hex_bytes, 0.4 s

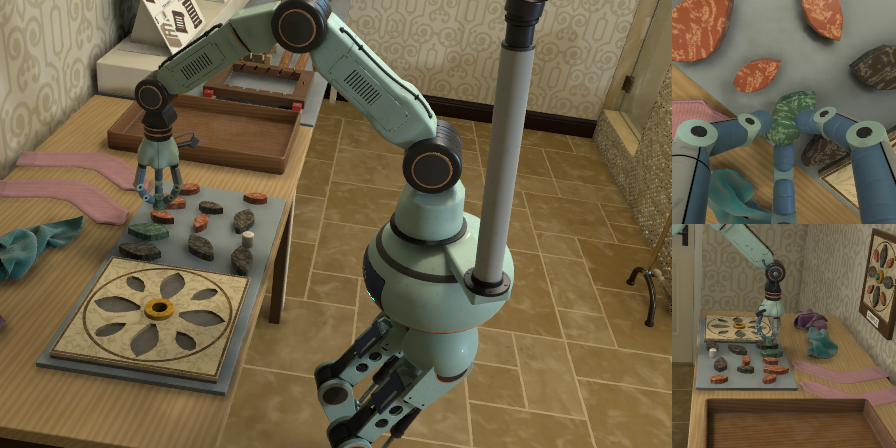R -303 816 1347, -1 100 0, 21 1 -98, 22, tips 0 -19 146, 16 9 146, -16 9 145. Base. Camera 921, 6 53 85, 99 -12 0

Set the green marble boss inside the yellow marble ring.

801C8C7F8800800800F42800800800800800800800800800800800800
